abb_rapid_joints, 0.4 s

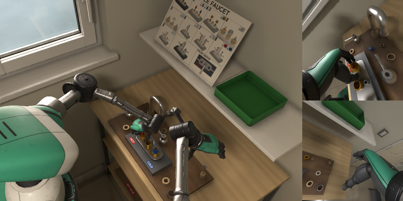R joints 101 17 -87 84 -117 82 -112, 570 27 327, 0 0 -100, 100 0 0, 96, tips 15 -12 123, 21 106 124, 4 106 125, -13 107 122, -28 104 102. L joints 75 53 -92 94 62 -108 156, 442 346 87, 1 0 -100, 39 -92 0, 42, tips 15 -18 124, 24 -75 125, 6 -75 126, -10 -40 66, -21 -39 60. Torso joints 302. Base. Camera 195 -479 1237, 22 65 -73, 95 -31 2
T_ROB_R: MoveAbsJ [101.4,17.1,-86.5,84.2,-117.5,81.9,-111.8], vmax, fine, tool0;
T_ROB_R: g_MoveTo 96.0;
T_ROB_R: Set_thumb [14.9,-12.0,123.1];
T_ROB_R: Set_index [21.1,105.6,124.2];
T_ROB_R: Set_middle [3.9,106.3,125.3];
T_ROB_R: Set_ring [-12.5,106.7,121.6];
T_ROB_R: Set_little [-28.2,104.4,102.2];
T_ROB_L: MoveAbsJ [75.2,53.1,-92.0,94.3,61.7,-107.7,155.8], vmax, fine, tool0;
T_ROB_L: g_MoveTo 41.9;
T_ROB_L: Set_thumb [14.7,-18.2,124.3];
T_ROB_L: Set_index [24.0,-75.2,125.3];
T_ROB_L: Set_middle [6.0,-75.1,125.6];
T_ROB_L: Set_ring [-9.7,-40.2,66.1];
T_ROB_L: Set_little [-21.4,-38.8,59.6];
Set_torso [302.2];
Set_base [0.0,0.0,0.0];

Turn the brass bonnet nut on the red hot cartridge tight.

T_ROB_L: MoveAbsJ [75.2,53.1,-92.1,94.2,61.8,-107.7,155.6], vmax, fine, tool0;
T_ROB_L: g_MoveTo 32.5;
T_ROB_L: Set_thumb [14.7,-23.2,124.3];
T_ROB_L: Set_index [24.0,-70.2,125.3];
T_ROB_L: Set_middle [6.0,-69.1,125.7];
T_ROB_L: Set_little [-21.2,-38.7,59.6];
